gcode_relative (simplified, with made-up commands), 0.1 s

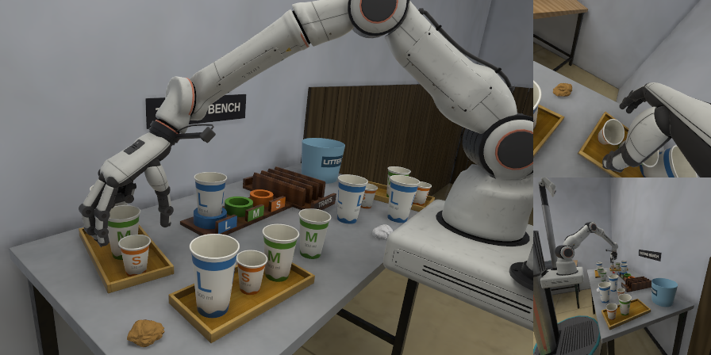R 605 468 915, -1 0 -100, 16 99 0, 113, tips 21 -1 177, 34 133 179, 9 134 178, -14 58 93, -30 56 84. Base. Camera -40 828 1271, 61 -73 -31, -75 -65 7

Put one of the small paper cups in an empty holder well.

G91 G1 X0.0 Y0.0 Z0.0 A0.0 B0.0 C0.0 S113.4
